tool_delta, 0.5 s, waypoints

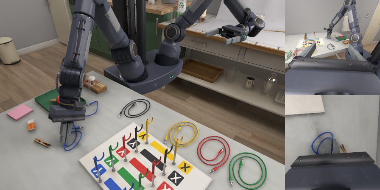R -283 518 450, -19 87 -46, -70 -45 -56, 3. L 328 291 826, -91 7 -42, -41 4 91, 110. Camera 1347, -1 59 81, 100 1 0

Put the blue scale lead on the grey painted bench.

R500500500500500500527 L500500500500500500500
